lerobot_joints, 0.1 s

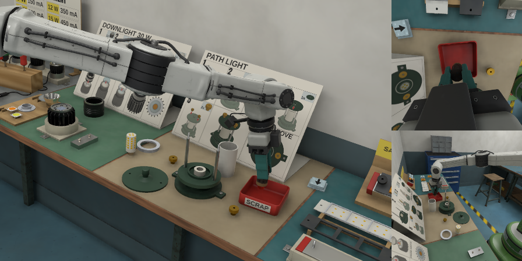R joints 70 79 -100 34 -99 67 -126, 770 -536 936, 2 -22 -97, -100 -8 -1, 26. Torso joints 522. Camera -275 -771 1552, 83 35 -44, 43 -90 10
{"j1.pos": 69.8, "j2.pos": 79.2, "j3.pos": -99.6, "j4.pos": 34.5, "j5.pos": -99.0, "j6.pos": 67.4, "j7.pos": -125.8, "grip.pos": 28, "t1.pos": 521.9}

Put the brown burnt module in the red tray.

{"j1.pos": 68.6, "j2.pos": 77.2, "j3.pos": -99.8, "j4.pos": 31.7, "j5.pos": -99.3, "j6.pos": 65.4, "j7.pos": -126.9, "grip.pos": 0, "t1.pos": 522.0}
